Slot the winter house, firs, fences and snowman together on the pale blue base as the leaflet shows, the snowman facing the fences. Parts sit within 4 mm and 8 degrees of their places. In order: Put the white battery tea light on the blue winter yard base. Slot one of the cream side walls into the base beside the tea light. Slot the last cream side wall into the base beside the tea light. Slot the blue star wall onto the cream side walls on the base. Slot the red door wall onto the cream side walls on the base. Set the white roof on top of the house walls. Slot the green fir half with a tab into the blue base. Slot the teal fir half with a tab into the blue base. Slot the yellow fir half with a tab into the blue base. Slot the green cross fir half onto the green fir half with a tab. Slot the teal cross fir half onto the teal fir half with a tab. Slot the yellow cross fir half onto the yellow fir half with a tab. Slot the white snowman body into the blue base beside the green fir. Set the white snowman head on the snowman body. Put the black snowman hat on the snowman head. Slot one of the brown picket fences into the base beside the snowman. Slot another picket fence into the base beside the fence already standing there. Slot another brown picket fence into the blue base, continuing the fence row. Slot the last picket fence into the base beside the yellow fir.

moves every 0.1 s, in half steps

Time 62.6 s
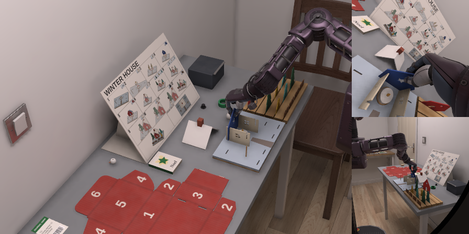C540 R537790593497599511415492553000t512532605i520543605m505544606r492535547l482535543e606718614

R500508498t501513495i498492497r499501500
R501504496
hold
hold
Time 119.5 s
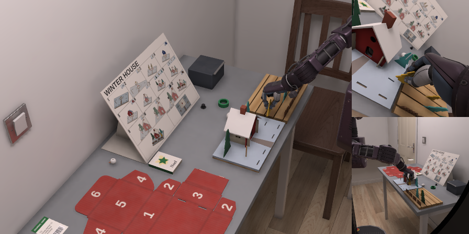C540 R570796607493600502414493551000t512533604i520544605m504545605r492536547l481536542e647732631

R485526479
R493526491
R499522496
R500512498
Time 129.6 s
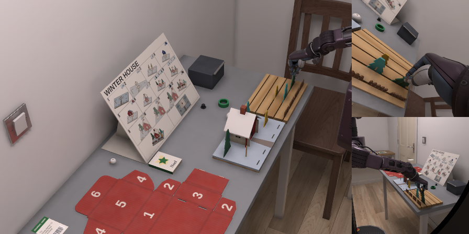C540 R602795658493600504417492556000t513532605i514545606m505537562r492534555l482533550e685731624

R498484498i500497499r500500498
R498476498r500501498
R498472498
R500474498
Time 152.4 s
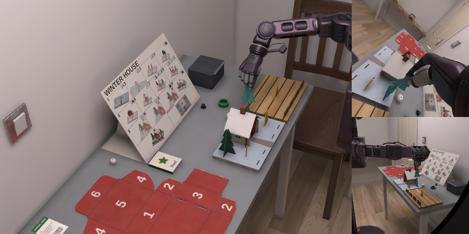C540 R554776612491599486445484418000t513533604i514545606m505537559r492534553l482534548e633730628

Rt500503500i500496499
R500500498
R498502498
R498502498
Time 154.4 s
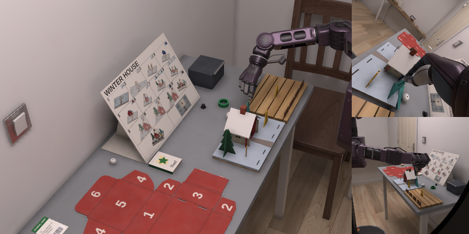C540 R554787612489598484446481418000t513533605i514543605m505537559r492534553l482534548e632737628

R501506496
R501506496e500496500
hold
hold
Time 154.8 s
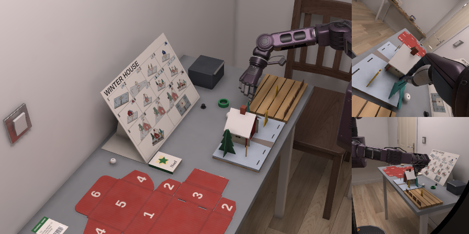C540 R554788612489598484446481418000t513533605i514543605m505537559r492534553l482534548e632737628

hold
R500492498
R500484498
R500474498
R498472498i501497499
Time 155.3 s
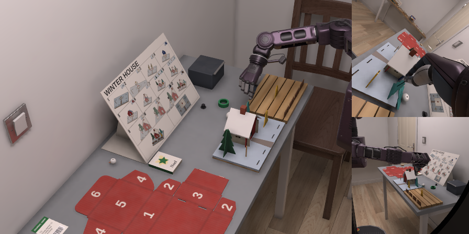C540 R554786612489598484446481418000t513533605i514543605m505537559r492534553l482534548e633736628

R501482496
Rt500503499
R500498498
hold
hold
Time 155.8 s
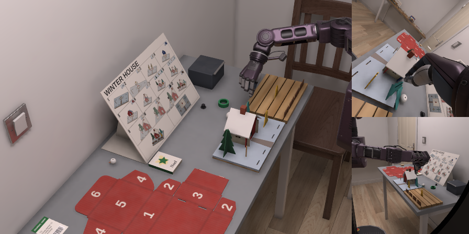C540 R554783612489598484446481418000t513533605i515543605m505537559r492534553l482534548e633735628

Rt500502499i500499499
Rt500492502i499511503m500500510
Rt500479503i499529503m499507529
Rt500466501i504538500m499531542r500500501l500500501
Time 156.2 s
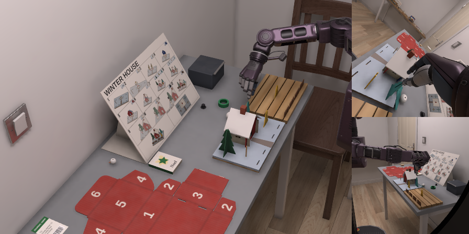C540 R554783612489598484446481418018t512520607i514562608m504538580r492534553l482534548e633735628

Rt501470498i506533497m500549534r500500502
Rt500476496l500500501
Rt500486497i503509498l500499501
Rt500492498m501511499
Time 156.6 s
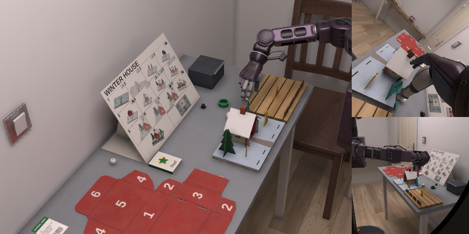C540 R554783612489598484446481418081t513492604i520588605m505584606r492534555l482533549e633735628

hold
hold
Rm500501500
R496502499t500511501i500488500m500487500
R488504502502502498500m500487500
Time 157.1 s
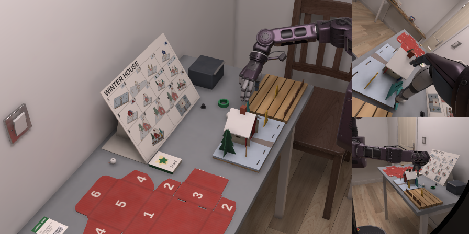C540 R554784612489598484446481418081t513492604i520585606m505586605r492534555l482533550e633735628

R477510504505508497500t500514501i500489500m500488500
R468516509507516495500t500512500i500489500m500488500
R457524515509522493500t500512500i500495500m500489500
R446530520511528492500t500505500i500496500m500495500
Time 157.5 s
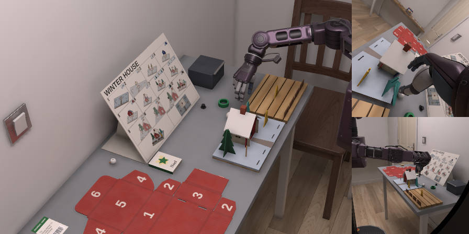C540 R548787615492599489438486423048t513509605i520569606m505569605r492534555l482533550e627735626

R444540519512532490500t500504500i500496500m500497500e451496480
R451552516512532488500i500498500e451502478
R464558512512528490500i500497500m500498500
R479562507509518493500t500502500m500498500
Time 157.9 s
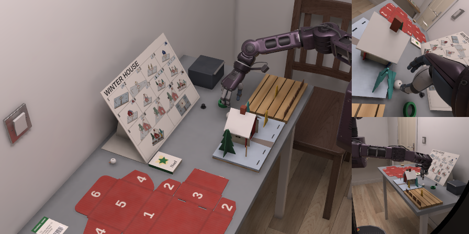C540 R538797619498600498422497437042t513512605i520567605m505566605r492534555l482533550e617737622

R489554502505510497500t500501500i500499500m500499500
R496542499502504498500
R498524498
hold
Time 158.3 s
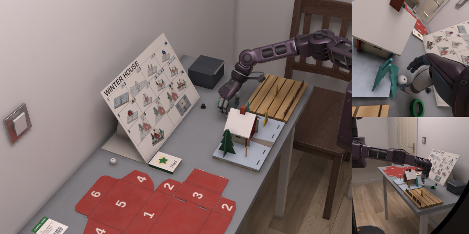C540 R537806620500600500420500441040t513513605i520566606m505565605r492534555l482533550e615742620

hold
hold
hold
R500500498
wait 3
R500506500
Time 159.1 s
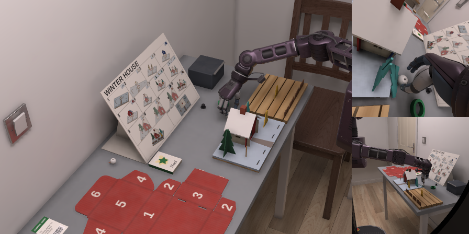C540 R537806620500600500420500441040t513513605i520566606m505565605r492534555l482533550e615742620

R500514502
R498524502
R498528500
R500524498
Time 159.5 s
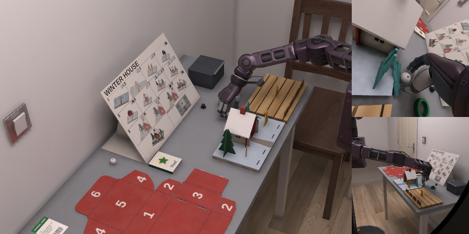C540 R536812620500600500420500441040t513513605i520566606m505565605r492534555l482533550e613746619

R500516498
hold
hold
hold
Rt500505500i500495500m500495500
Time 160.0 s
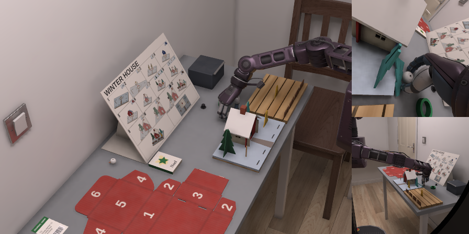C540 R536813620500600500420500441039t513513605i520565606m505565605r492534555l482533550e613747618

hold
Rt500505500i500495500m500495500
Rt500505500i500494500m500495500
Rt500505500i500494500m500495500
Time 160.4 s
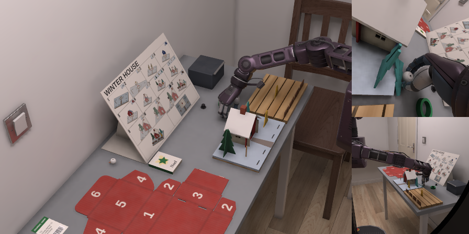C540 R536813620500600500420500441026t513520605i520558606m505558605r492534555l482533550e613747618

Rt500505500i500494500m500495500
Rt500503500i500494500m500495500
Rt500503499i500498499m500499499
Rt500506498i500498499m500499499r500500499l501501499
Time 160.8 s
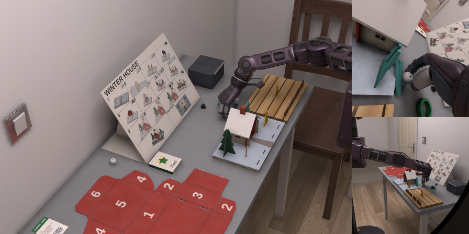C540 R536813620500600500420500441022t513521605i520555606m505556605r492534555l482533550e613747618

Rr500500498l501501498
Rt501507499i499497500m500497500
Rm500496499r500500498l500500498
hold
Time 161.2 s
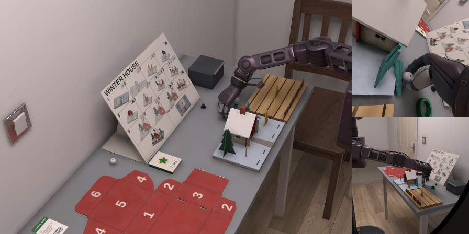C540 R536813620500600500420500441021t513522605i520555606m505556606r492534553l482533547e613747618

R500494498
R500488498t500506499i500496499r499501499l500500499
R500480498
R501476496
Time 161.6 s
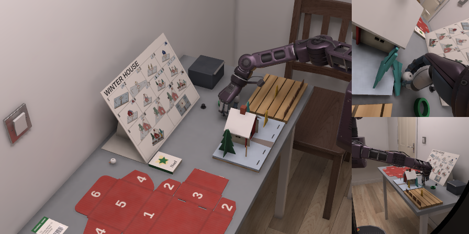C540 R537810621500600500420500441021t513522605i520554606m505556605r491534551l482533546e614746619

R501478496
R500486498
R500494498
hold
hold
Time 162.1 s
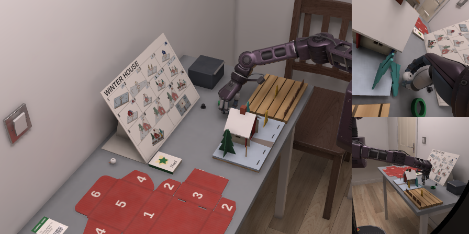C540 R537808620500600500420500441021t513522605i521554606m505556605r491534551l482533546e614744619

R495498491e496492497
R490496484
R482494473
R474492463
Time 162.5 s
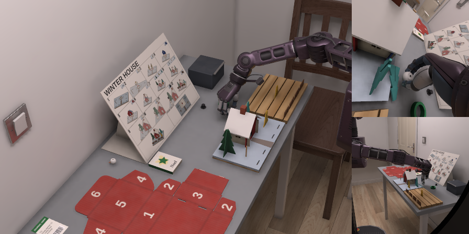C540 R535808618500600500420500441021t513522605i521554606m505556605r491534551l482533546e613743619

R465490452
R460492445
R460496445
R466504450e465500476
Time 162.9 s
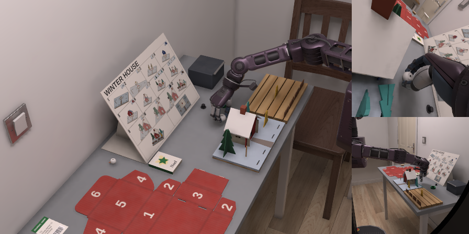C540 R527806608500600500420500440021t513522605i521554606m505556605r491534551l482533546e606742615

R474516461e469508477
R480524472e477514478
R490526484
R497524491
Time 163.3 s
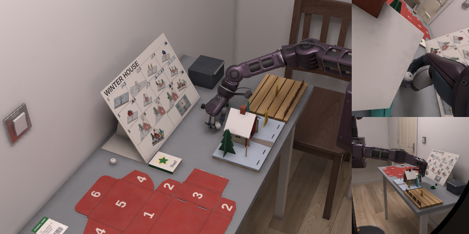C540 R523811602500600500420500440021t513522605i521554606m505556605r491534551l482533546e602744610

R499516496
R498510498
R500504498
hold
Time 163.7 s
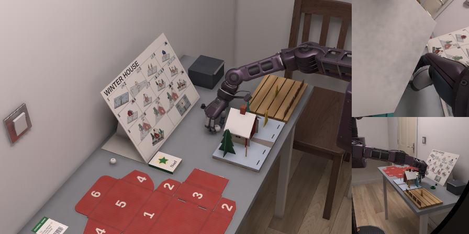C540 R523813602500600500420500441021t513522605i521554606m505556605r491534551l482533546e601746609

hold
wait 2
Rt501504499i499498499m500498499
Rt500502500i500499500m500499500
Rt500499500i500501500m500501500
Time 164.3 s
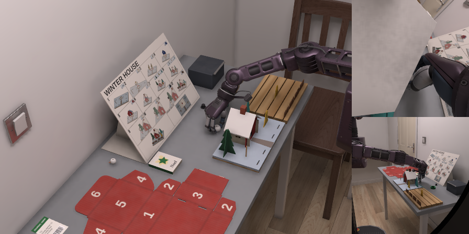C540 R523813602500600500420500441022t513521605i521555606m505556605r491534551l482533546e601746610

Rt500497500i500503500m500503500
Rt500495500i500505500m500505500
Rt500491500i500511500m500510500r500500502l500500501
Rt500494500m500507500r500499502
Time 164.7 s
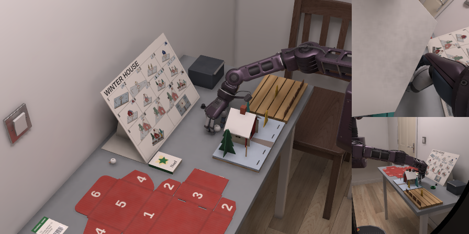C540 R523813602500600500420500441037t513514605i521563606m505564605r491534552l482533547e601747610

Rr500499503l500500501
Ri499501500r500500502l500500501
Rr500500502l500500501
Rl500500501
R500492498l500500501
R500484498
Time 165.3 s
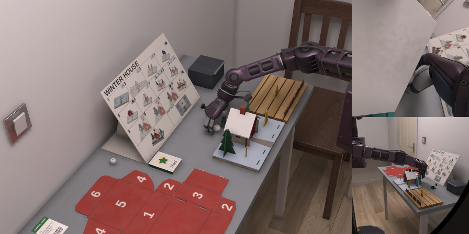C540 R523813602500600500420500441041t513512605i520566606m505566605r491534555l481533548e601746610

R500468498l501500501
R501456496
R500456498
R500468498
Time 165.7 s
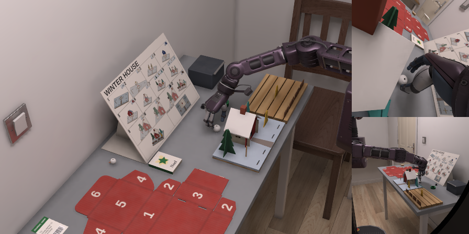C540 R523805602500600500420500441041t513512605i520566606m505566605r491534555l482533549e603741612

R500482498l500499501
hold
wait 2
Ri500501500m500499500
Rt500495501i499507501m499491496
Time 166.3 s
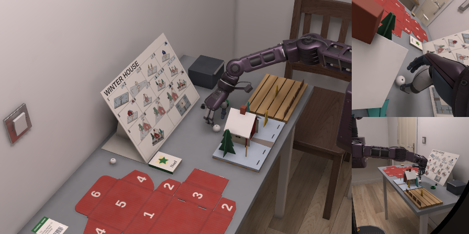C540 R523803602500600500420500441041t513512605i520566606m505565605r491534555l482532550e603740612

Rt500487500i496515500m499478483
Rt500481499i495520498m499474467
Rt500482498i495516497m500483468
Rm500494479
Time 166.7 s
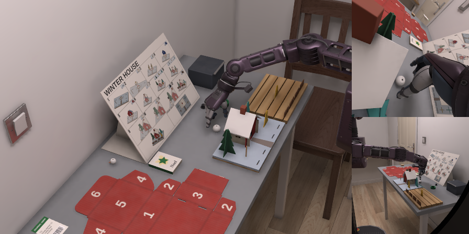C540 R523803602500600500420500441056t513494605i515586605m504538574r491534555l482532550e603740612

Ri498503499m501498489
hold
Rm501500496
B503499504
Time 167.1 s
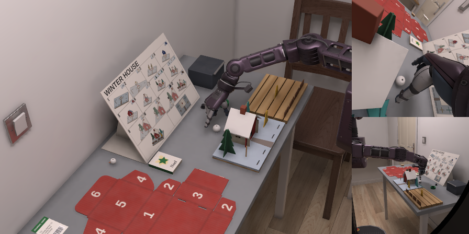C540 R523803602500600500420500441061t513489603i513589604m505536563r491534555l482532550e603740612

Rm500500499 B511496517
B521492535
B531488551
R495504503 B537486560
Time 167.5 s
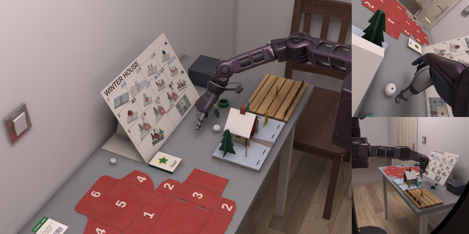C540 R512803599500600500426500433061t513489603i513589604m505537562r491534555l482532550e590740617

B538486563
B536487559
B530489549
B521492535
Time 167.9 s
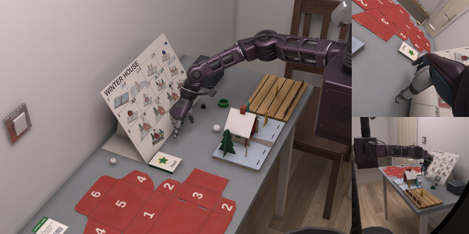C540 R491804591500600500438500421061t513489603i513589604m505537562r491534555l482532550e565740622

B510497517
hold
hold
hold
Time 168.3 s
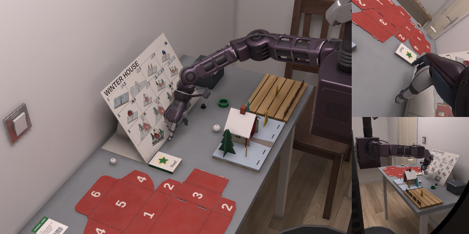C540 R488803588500600500441500419061t513489603i513589604m505537562r491534555l482532550e561740622

hold
hold
hold
hold
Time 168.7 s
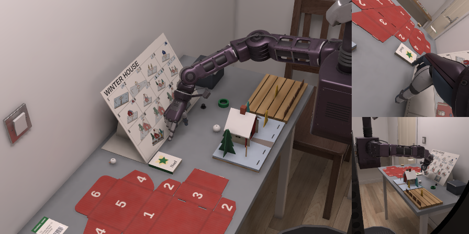C540 R488803589500600500441500420061t513489603i513589604m505537562r491534555l482532550e561740622

R508498501
R517498507
R534496518498498498500
R548494526497496495500
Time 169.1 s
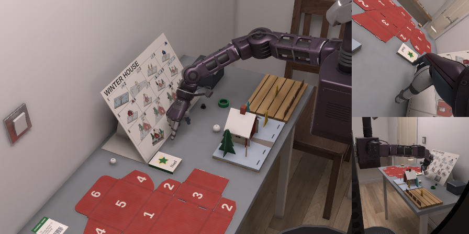C540 R491803591500600500441500419061t513489603i513589604m505537562r491534555l482532550e564739626

R565492535495494493500
R578492541493490493500
R586492547491488490500e559494560
R589492549490488488500e564494557
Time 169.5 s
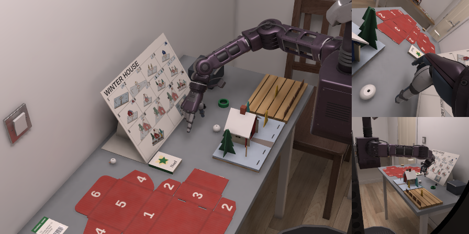C540 R506802599505600495446499416061t513489603i513589604m505537562r491534555l482532550e574738638

R589492549490488486500e567496551
R591492549492488487500e567500548
R591492549492488487500e568496542
R590496547492490489500e565498537
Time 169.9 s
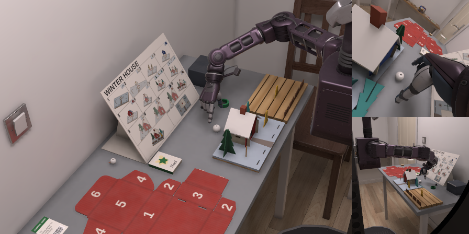C540 R524800609514598490453498412061t513489603i513589604m505537562r491534555l482532550e588737648

R582502544494490489500e560500528
R572508540495492491500e555504523
R552516529
R534528516
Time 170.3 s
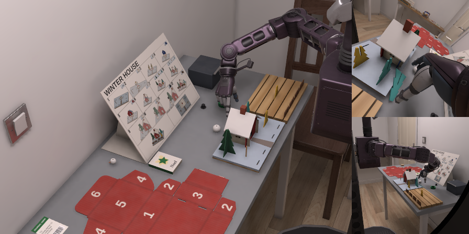C540 R539802617520597487457497410061t513489603i513589604m505537562r491534555l482532550e599737653

R515526507
R504524501
R501514496
hold
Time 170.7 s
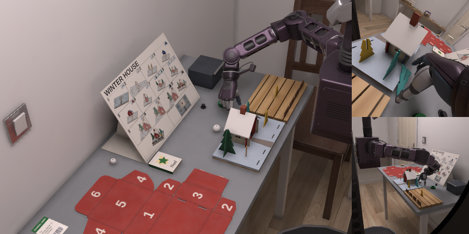C540 R541807618520597487457497410061t513489603i513589604m505537562r491534555l482532550e600740653

R500500498
hold
hold
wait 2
R498502498498500500500
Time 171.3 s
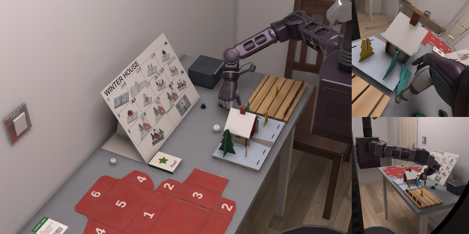C540 R541807618520597487457497410061t513489603i513589604m505537562r491534555l482532550e600740653

R498508498496498499500
R498518498
R498526498498500502500
R500526498
